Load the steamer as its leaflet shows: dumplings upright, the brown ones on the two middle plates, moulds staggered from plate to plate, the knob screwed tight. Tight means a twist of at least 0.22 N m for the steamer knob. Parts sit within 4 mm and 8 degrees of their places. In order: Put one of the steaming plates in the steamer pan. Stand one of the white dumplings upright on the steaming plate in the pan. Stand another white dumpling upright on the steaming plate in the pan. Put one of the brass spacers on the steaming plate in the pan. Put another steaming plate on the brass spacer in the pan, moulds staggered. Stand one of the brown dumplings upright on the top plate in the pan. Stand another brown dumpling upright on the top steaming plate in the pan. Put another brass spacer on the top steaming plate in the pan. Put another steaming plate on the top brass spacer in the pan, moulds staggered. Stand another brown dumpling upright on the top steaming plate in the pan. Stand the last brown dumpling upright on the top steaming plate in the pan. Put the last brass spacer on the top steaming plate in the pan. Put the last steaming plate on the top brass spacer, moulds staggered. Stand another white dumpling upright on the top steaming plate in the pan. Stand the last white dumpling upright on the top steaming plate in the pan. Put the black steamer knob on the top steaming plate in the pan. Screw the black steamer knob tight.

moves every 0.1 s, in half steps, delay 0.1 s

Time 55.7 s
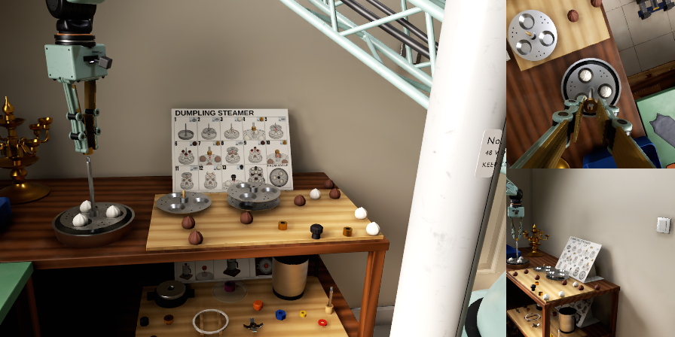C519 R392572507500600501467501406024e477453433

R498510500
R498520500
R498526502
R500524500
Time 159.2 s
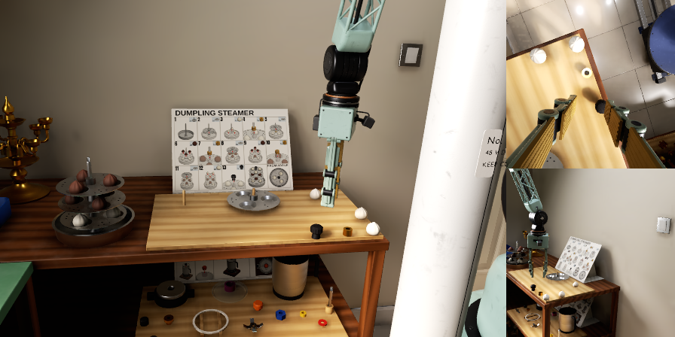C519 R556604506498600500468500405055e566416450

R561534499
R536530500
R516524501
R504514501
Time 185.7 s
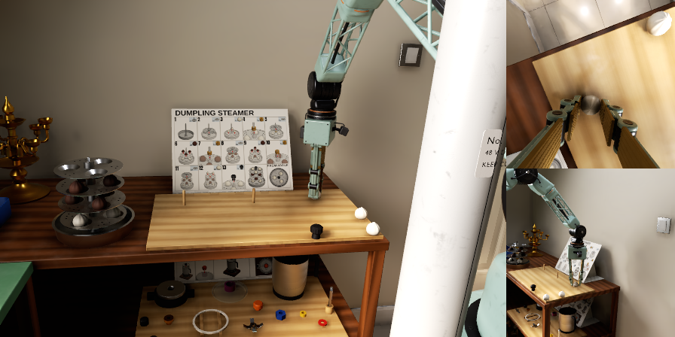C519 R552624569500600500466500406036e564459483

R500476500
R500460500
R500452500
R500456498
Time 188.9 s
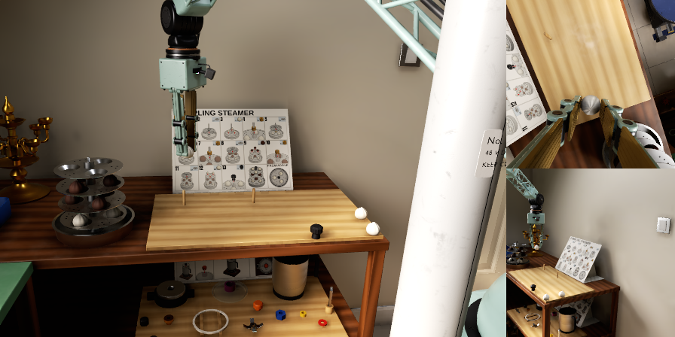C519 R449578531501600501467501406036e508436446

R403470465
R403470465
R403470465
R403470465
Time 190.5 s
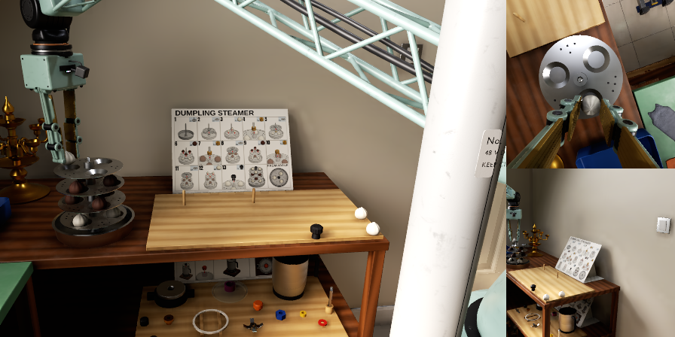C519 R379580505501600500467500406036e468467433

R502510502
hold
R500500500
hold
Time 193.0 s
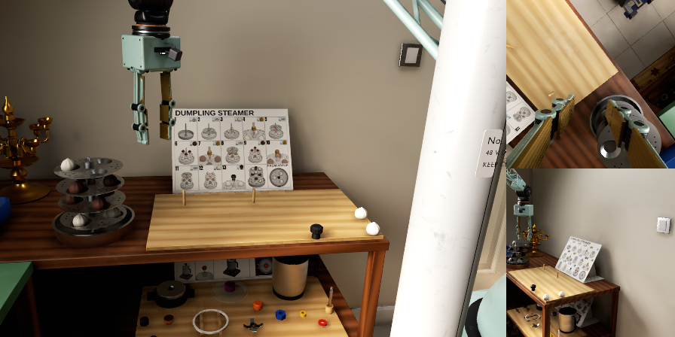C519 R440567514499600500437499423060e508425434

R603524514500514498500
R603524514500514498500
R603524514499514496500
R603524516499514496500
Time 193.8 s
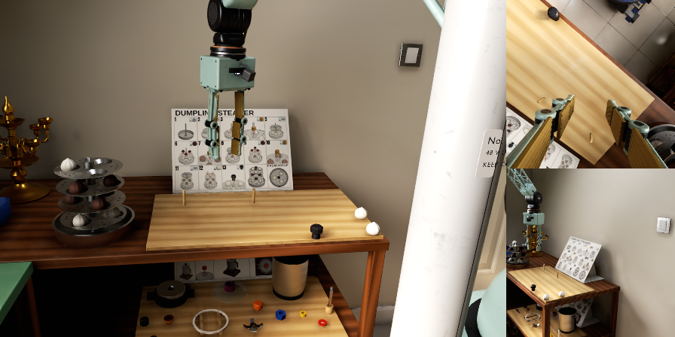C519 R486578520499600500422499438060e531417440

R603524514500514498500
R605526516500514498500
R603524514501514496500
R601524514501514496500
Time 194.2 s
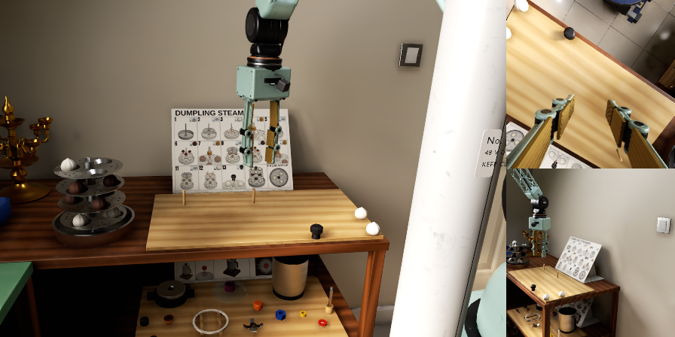C519 R509584523498600500416499446060e543417445

R603524514501514496500
R603524514500514498500
R603524514500512498500
R603526514501512496500
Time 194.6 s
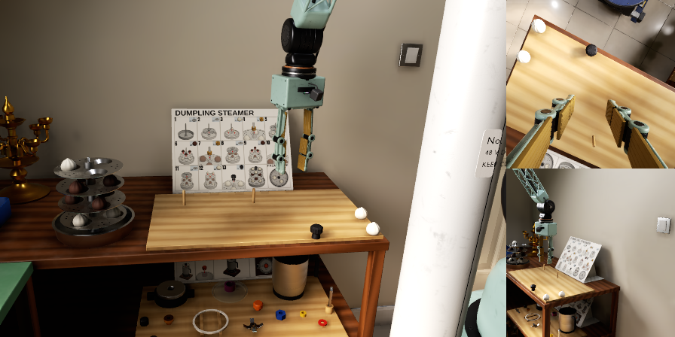C519 R529589526499600500411499455060e552417449

R601526514501514496500
R603526514501514496500
R603526514500514498500
R601528514500514498500
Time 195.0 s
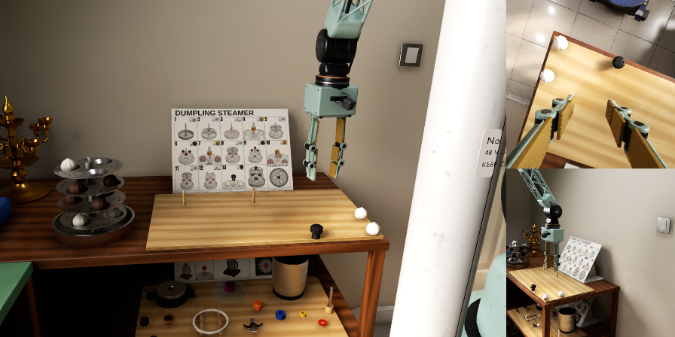C519 R552594529499600500407499464060e565419454

R599534513501514496500
R591542514501514496500
R573548511501514496500
R552548507501512496500
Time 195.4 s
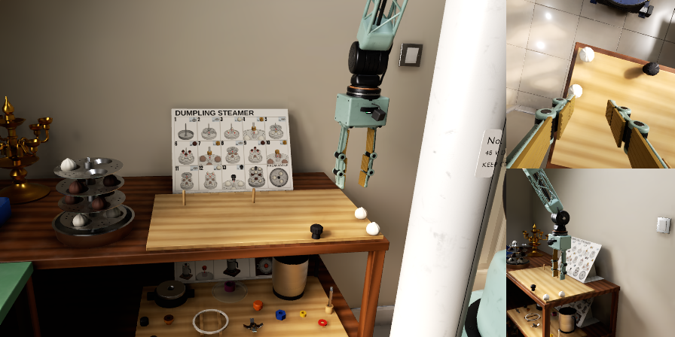C519 R576603532499600499403498476060e580426462

R528540503503510496500
R511530504503506496500
R502514500
R498504500500500498500
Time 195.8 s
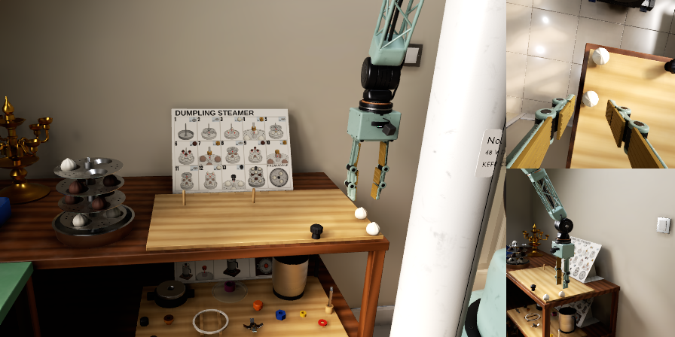C519 R582611533499600500402499482060e583430465

hold
hold
R500522502
R500542502
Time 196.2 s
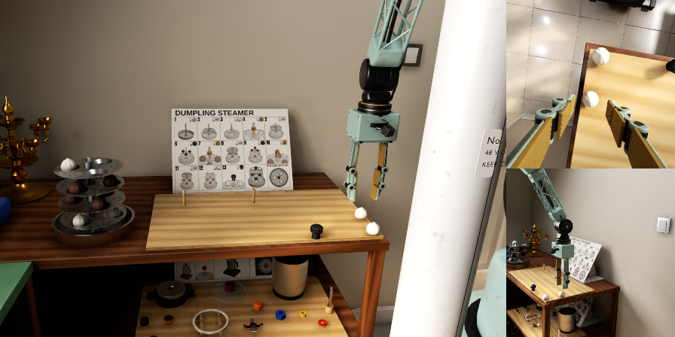C519 R581611533500600500402500482060e582430465

R500552502
R500544500
R500532500
R500520500
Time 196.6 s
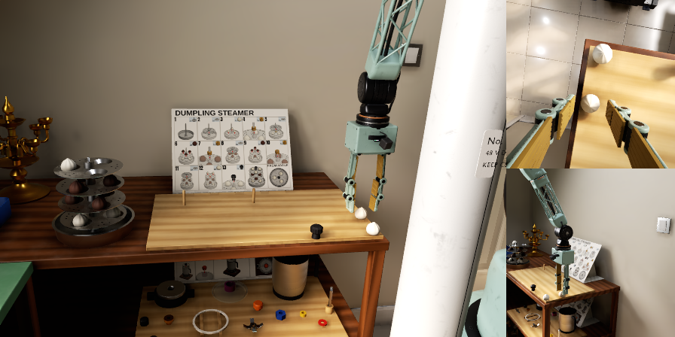C519 R581622533500600499402500482060e582438471

R500508500
R500504500
hold
hold
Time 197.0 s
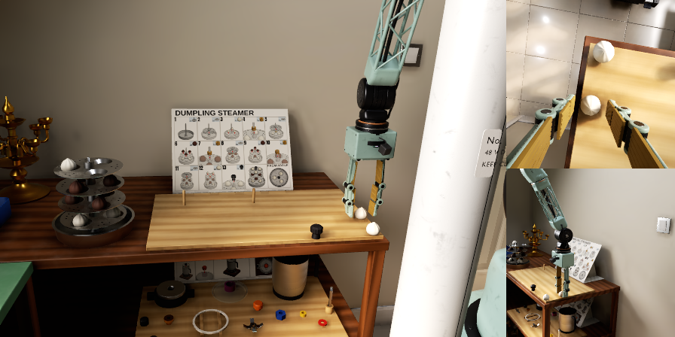C519 R581624533500600500402500482061e582439472

R500500500500500500472
hold
hold
hold
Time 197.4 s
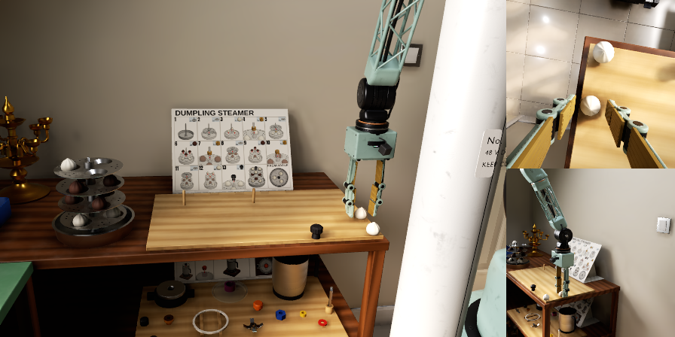C519 R581624533500600500402500482053e582439472

hold
hold
R500498500
R500488500500500500494
R500474500
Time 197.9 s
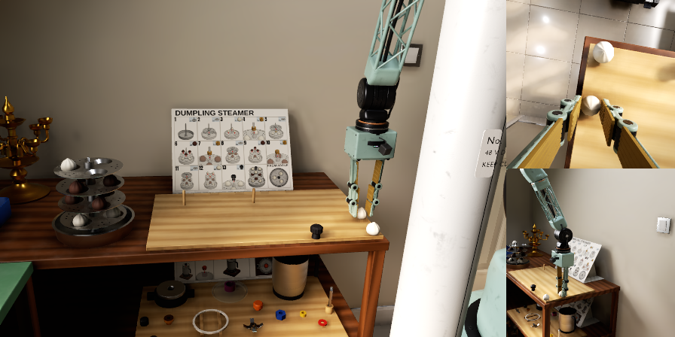C519 R581624533500600500402500482037e582439472

R500460500
R500454500
R500458500
R500470500
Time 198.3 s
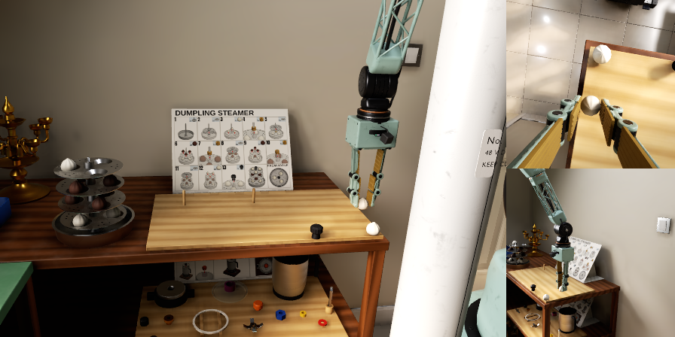C519 R581615533500600500402500482036e582433467

R500486500
hold
hold
hold
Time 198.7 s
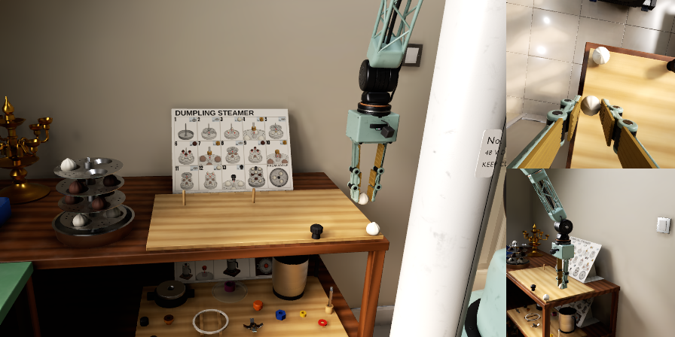C519 R581612533500600500402500482036e582431465

R472492499
R440486496
R412480493
R398480492
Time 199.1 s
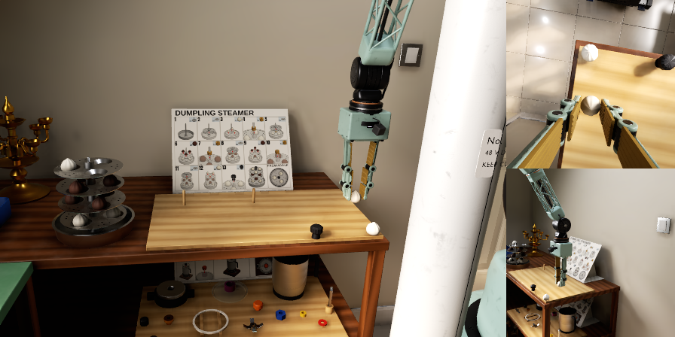C519 R573610533500600500402500482036e578430464

R392478491
R392478491
R392478493
R394478494
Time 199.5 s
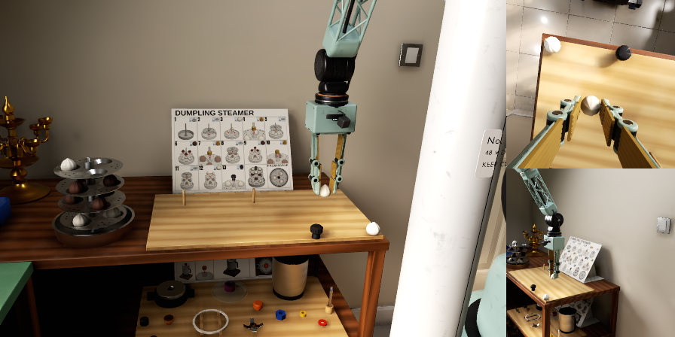C519 R549605531502600500402502482036e563427461

R394478492
R394478492
R392478491
R394480494
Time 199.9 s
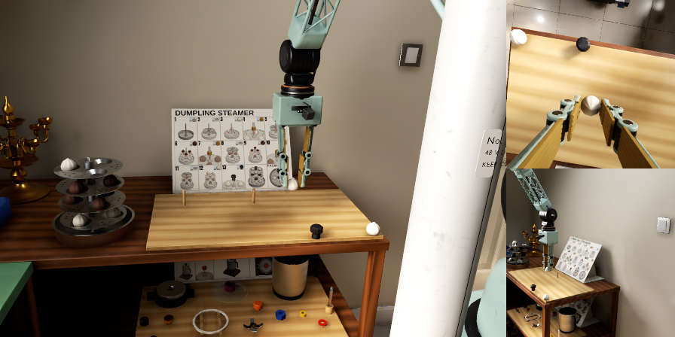C519 R522599529501600500402501482036e545426455

R394480492
R394480492
R394478492
R394478494500498502500
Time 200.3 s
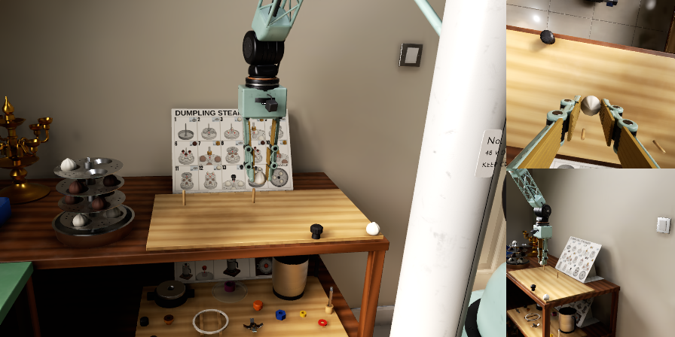C519 R499595527501600500402501482036e532427451

R394478494
R394480494
R396478492
R394478492
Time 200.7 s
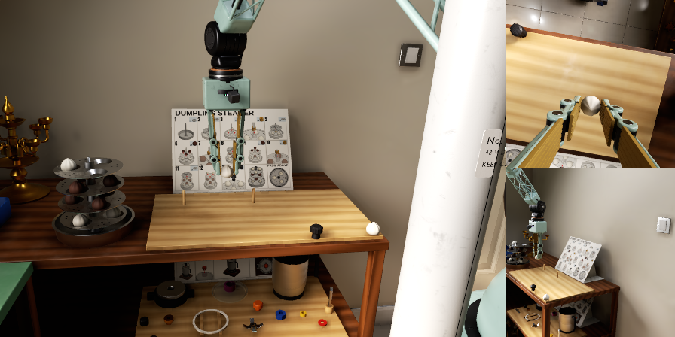C519 R475589525502600500402502481036e520430447

R394480494
R394480494
R394478492
R394478492
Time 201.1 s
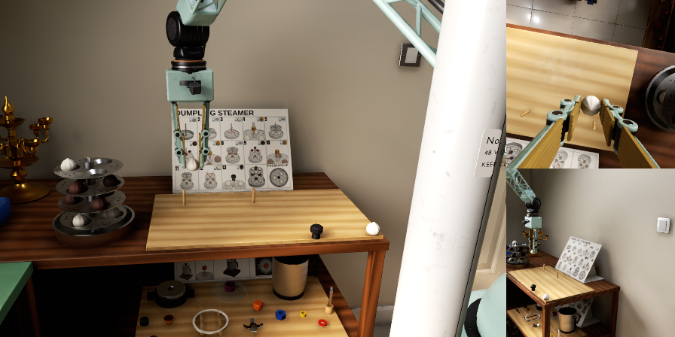C519 R451584523502600499402502481036e508435444

R394480494
R394480494
R394480492
R394480492501498504500
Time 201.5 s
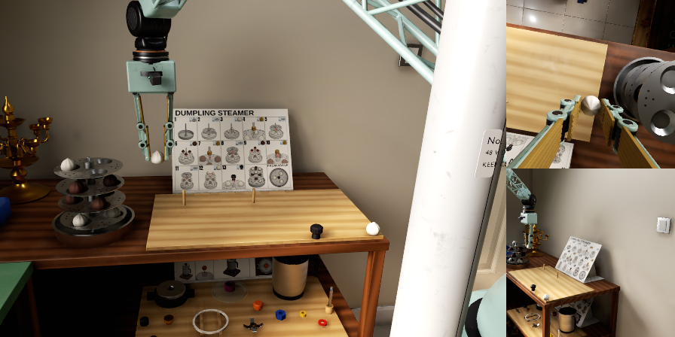C519 R431580522502600499402502481036e498441442

R394482494
R395484494
R402490493
R414498495
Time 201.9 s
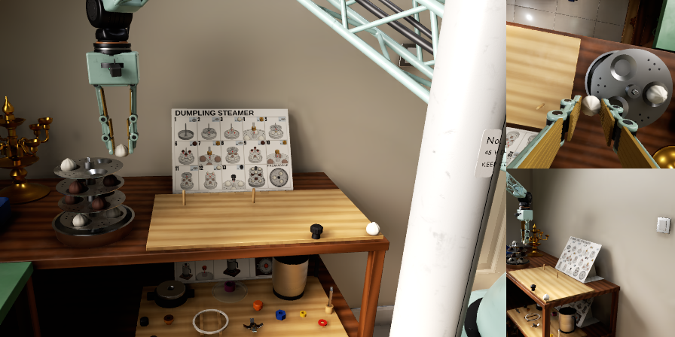C519 R405576519502600499402502480036e483455441

R441518498
R469534501
R489534502
R498524502
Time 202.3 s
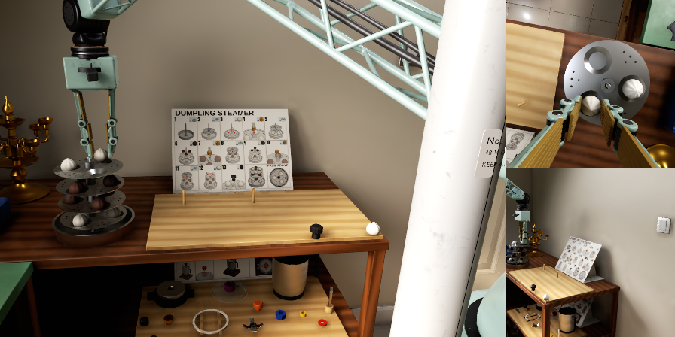C519 R396581519501600500402501480036e477463441

R502512500
R502504500
hold
hold
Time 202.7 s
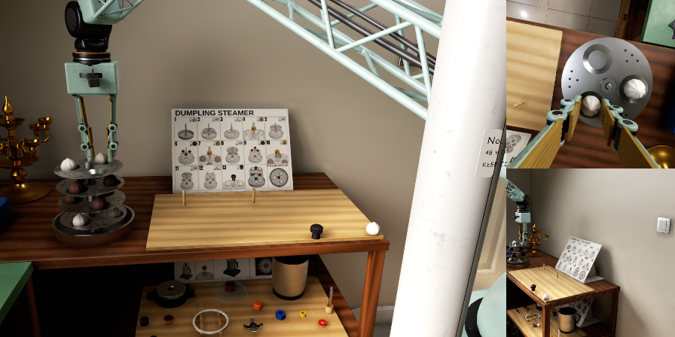C519 R396582519500600500402500480036e478463441

R500500500500500500524
R500500500
hold
hold
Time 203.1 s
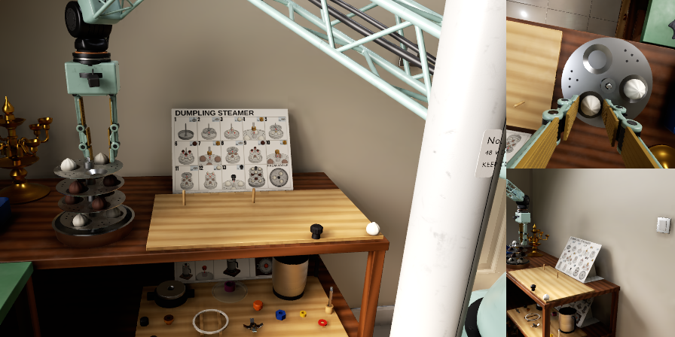C519 R396582519500600500402500480052e478463441

hold
hold
R500496500
R500470500
R504440501
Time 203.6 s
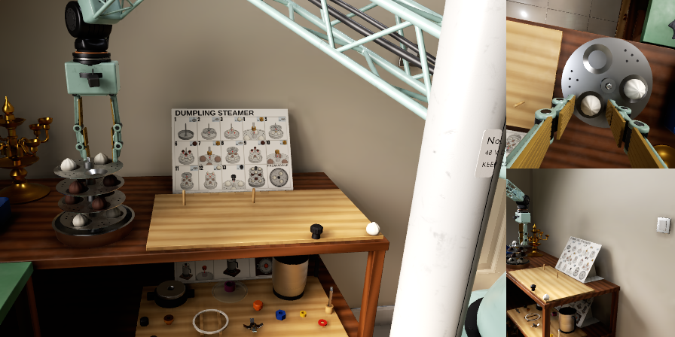C519 R396582519500600500402500480061e478463441

R518412499
R535406498
R562420495
R586448495
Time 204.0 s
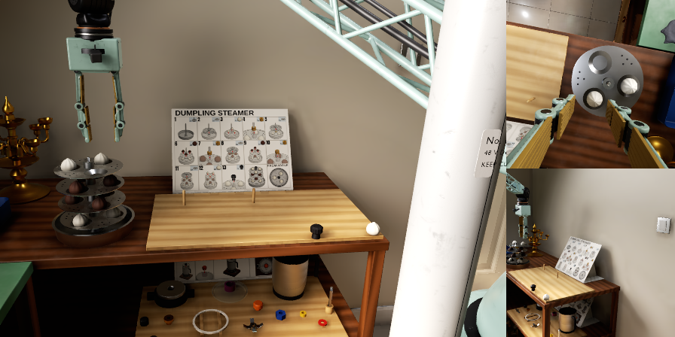C519 R402563519499600501402499480061e486448437

R602480496
R607504494
R607520494
R607526494
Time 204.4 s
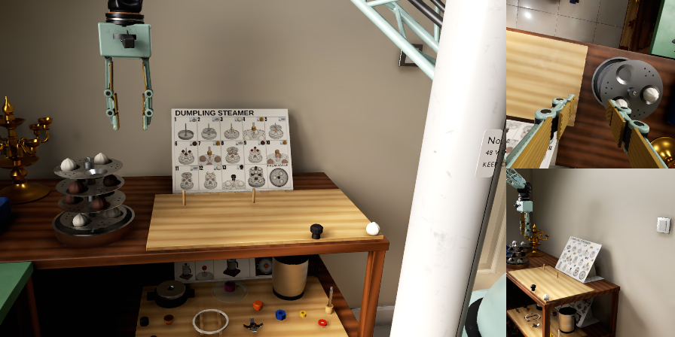C519 R424560518499600501402499480061e500431435

R605528494
R607530494
R607528494
R607528494
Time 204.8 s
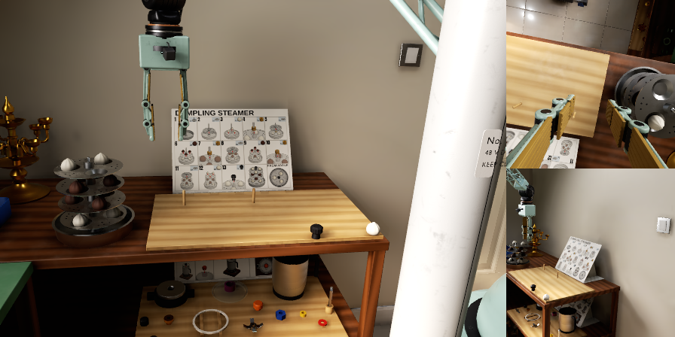C519 R448567516498600500402499480061e513422435

R607528494
R605530494
R605530494
R607530494
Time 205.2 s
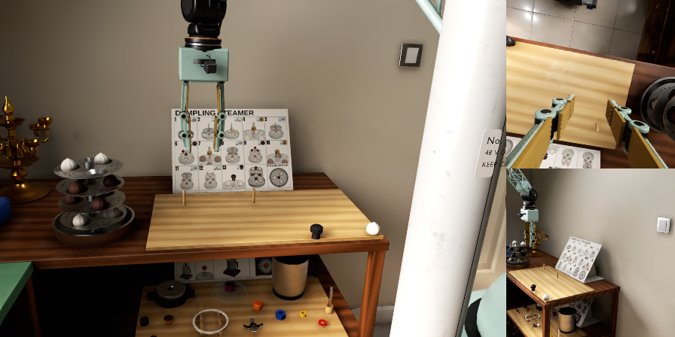C519 R471573515498600500402498480061e524417436

R607528494
R607528492
R605530492
R605530494
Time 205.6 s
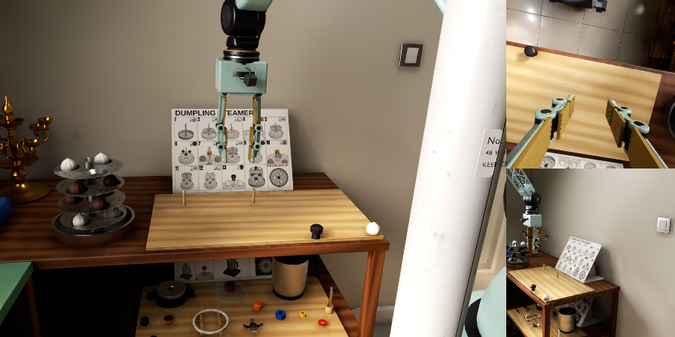C519 R492579514498600500402498480061e533414437

R605528494
R607528494
R607528494
R605530494
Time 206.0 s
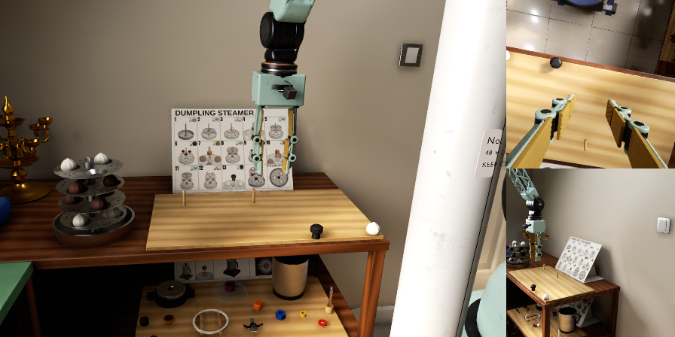C519 R515586512498600500402498480061e545412440

R605530494
R605530494
R607530494
R605530494
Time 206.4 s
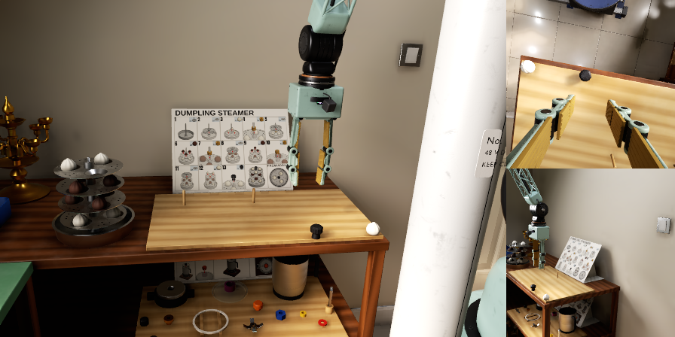C519 R539592511498600500402498480061e557412444

R604530496
R605530494
R605534494
R598538495
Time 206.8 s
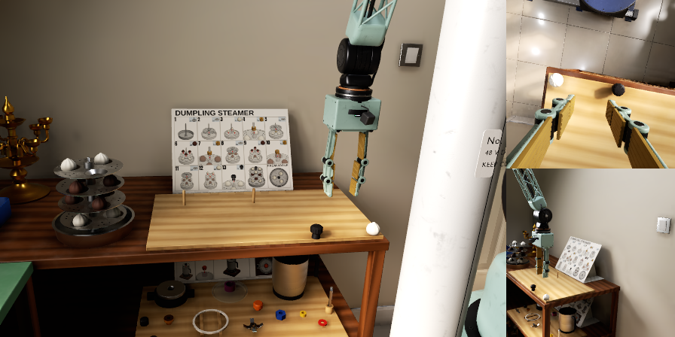C519 R562599510498600500402498480061e571414449

R584540496
R565538497
R539532499
R518526499
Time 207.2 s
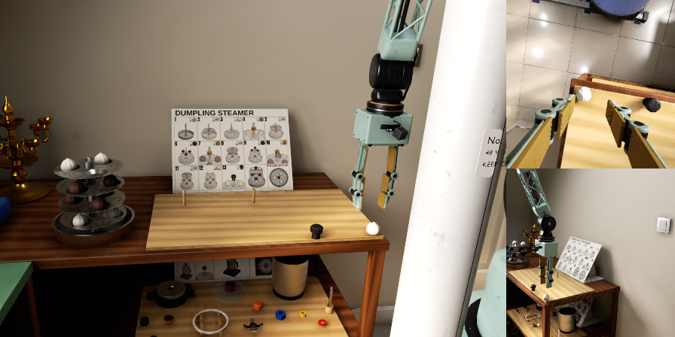C519 R582609509498600500402498480061e584420455

R504516499
hold
hold
hold
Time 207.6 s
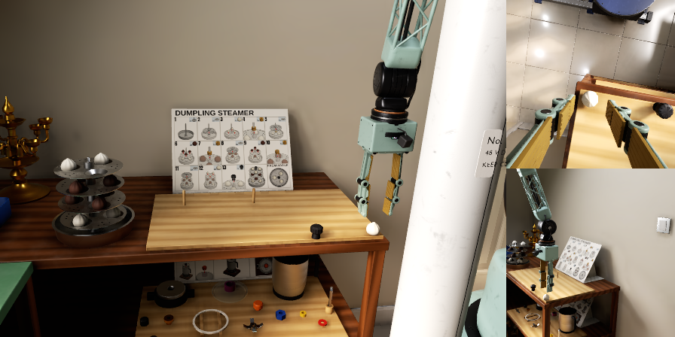C519 R584611509500600500402499480061e584421457

R502520502
R502540502
R502552500
R500546498
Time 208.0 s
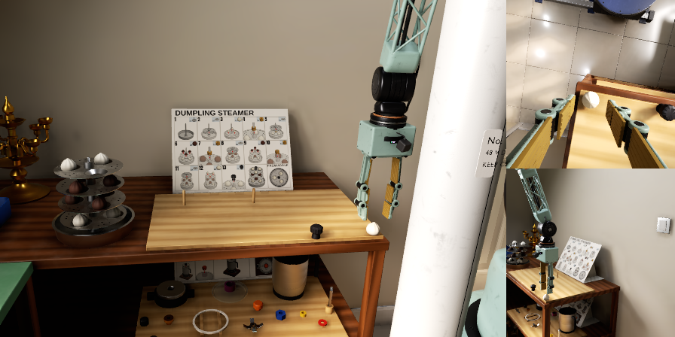C519 R584617509500600499402500480061e584426461

R500534500
R500520500
R500506498
R500502500
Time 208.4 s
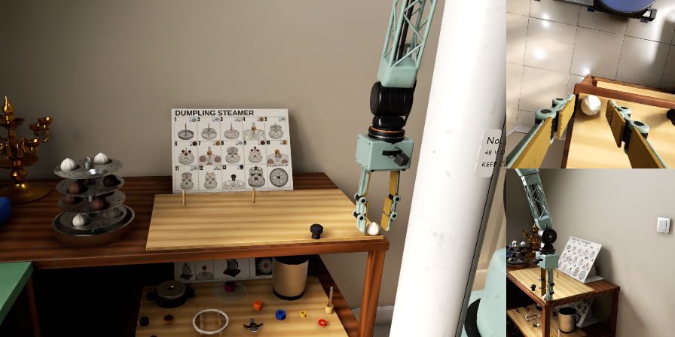C519 R584624509500600500402500480061e584430465

hold
hold
R500500500500500500472
hold
hold
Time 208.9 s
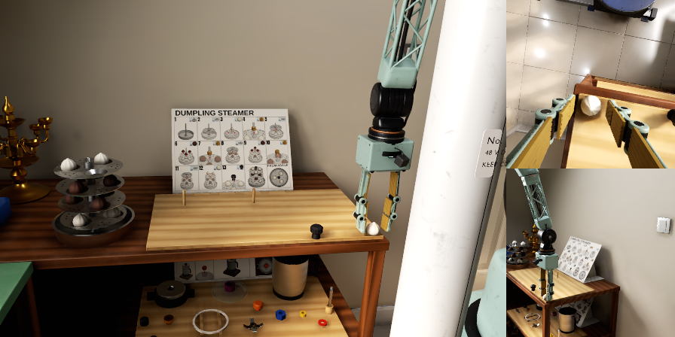C519 R584624509500600500402500480056e584430465

hold
hold
hold
R500494500
R500482500500500500494
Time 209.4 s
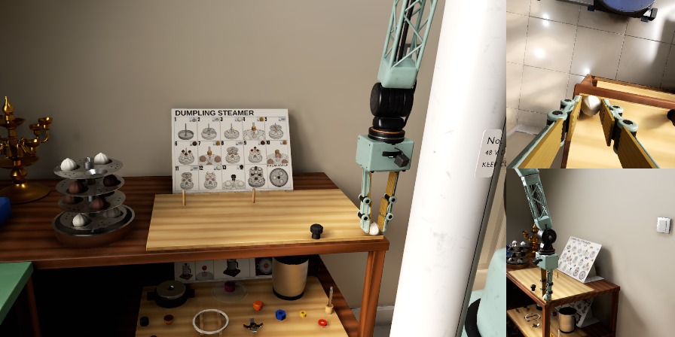C519 R584624509500600500402500480036e584429464

R500468500
R500456500
R500454500
R500462500
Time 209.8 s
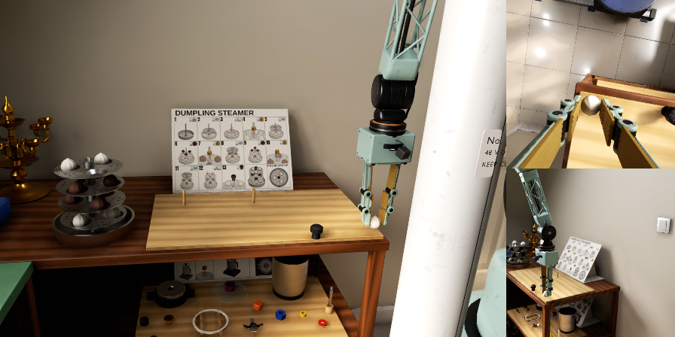C519 R584616509500600500402500480036e584423459

R500478500
R500492500
hold
hold
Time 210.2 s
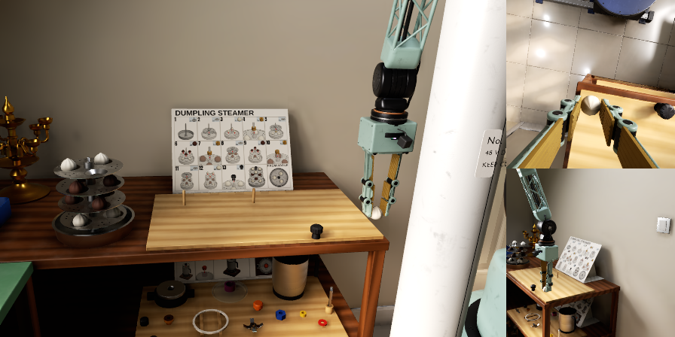C519 R584612509500600500402500480036e584421457

hold
R470494497
R438486495
R414480495500498498500
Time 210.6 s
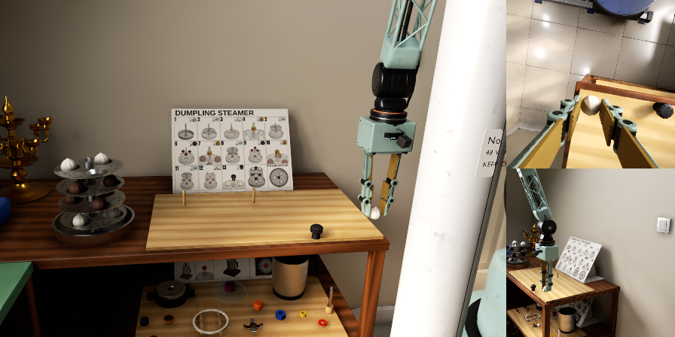C519 R582611509499600500402499481036e582421457

R401480495
R393480496
R393478496
R395478494
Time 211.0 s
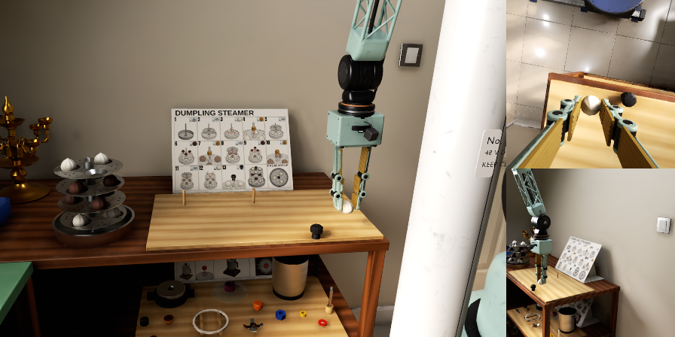C519 R560607507502600500402502480036e567418453

R394478492499498504500
R393478496
R393478496
R395478494
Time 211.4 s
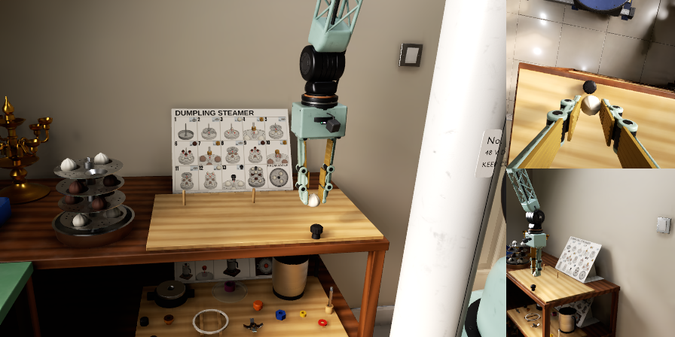C519 R537602506502600501402502479036e552416447

R395478494
R394478494499498504500
R393478496
R393478496
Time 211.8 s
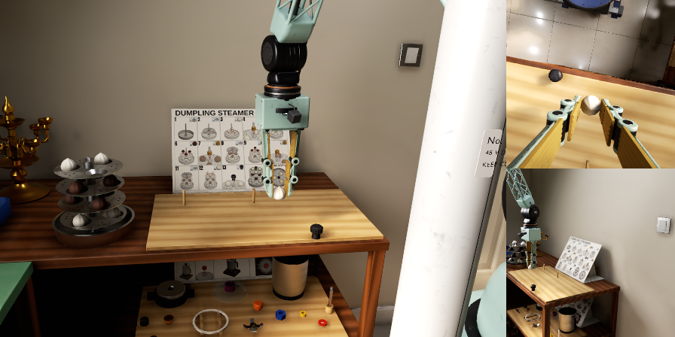C519 R511596504502600500402502478036e536416441

R393478496
R394480494
R395478494499498504500
R395478496
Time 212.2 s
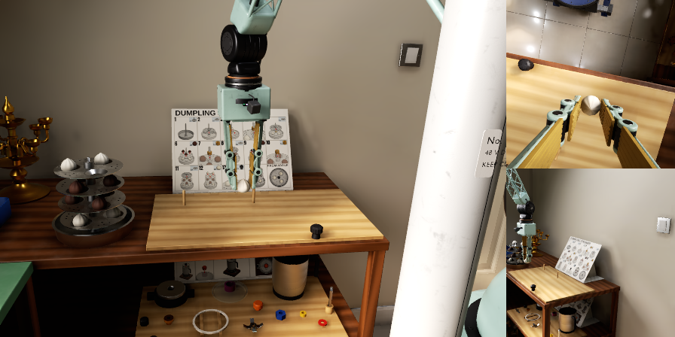C519 R487592503502600500402502478036e524418436

R395478496
R394480494
R394480494
R393480496501498504500
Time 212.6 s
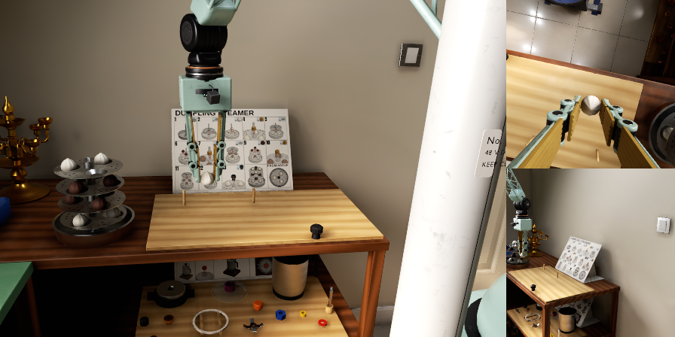C519 R464586501502600500403502477036e512421433

R395480496
R395480496
R393478496
R394478494499498504500
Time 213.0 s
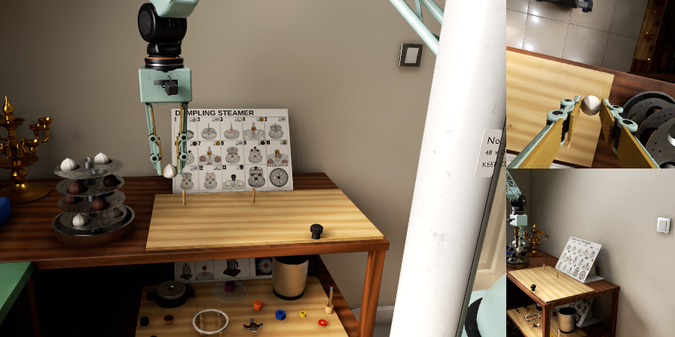C519 R443582500501600500403501477036e504425431

R394480494
R395482496
R395484496
R403490497
